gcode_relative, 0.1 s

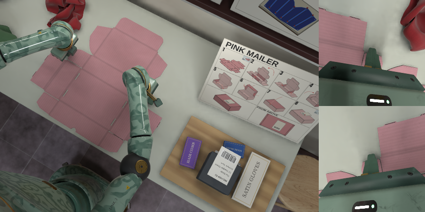R 612 -141 19, 1 -22 -98, -100 1 -1, 0. L 613 262 22, -1 23 -97, 100 1 -1, 0. Base. Camera 381 -339 1135, 20 14 -97, 52 -86 -1

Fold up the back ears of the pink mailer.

T1 G91 G1 X0.2 Y0.6 Z2.4 A-1.9 B-0.2 C-0.1 S0.0
T2 G91 G1 X0.5 Y-1.5 Z2.6 A2.0 B0.2 C-0.4 S0.0
